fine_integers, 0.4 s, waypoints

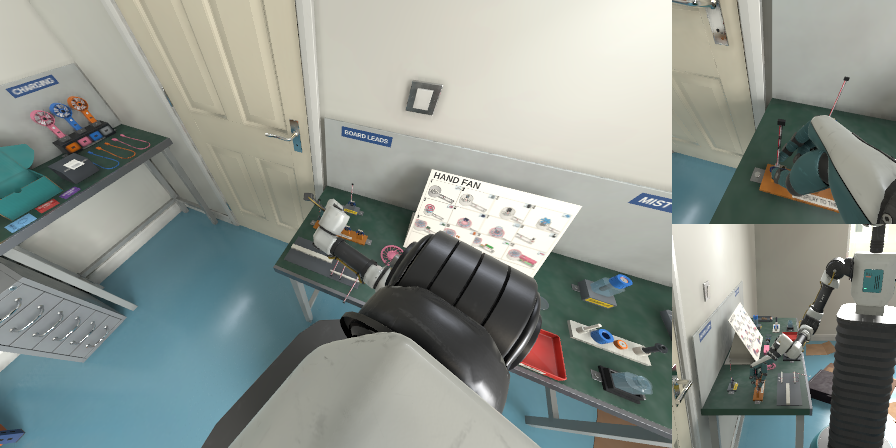R 460 -441 868, 51 13 -85, 24 -97 0, 2, tips 15 34 125, 15 60 126, 7 43 74, -10 40 66, -21 39 60. Base. Head -48 52. Camera 41 -61 1540, 41 -45 -79, -74 -67 0
46039,-44093,86790,-29393,-3668,-8364,225,1460,3423,12484,1549,5982,12591,660,4315,7413,-979,4023,6601,-2146,3898,5951,0,0,0,-8376,9076

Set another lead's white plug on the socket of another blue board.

40408,-43345,88426,-31433,-8734,-4686,120,1457,3435,12483,1565,6012,12607,658,4317,7426,-984,4021,6613,-2124,3900,5956,-4,4,0,-8371,9076
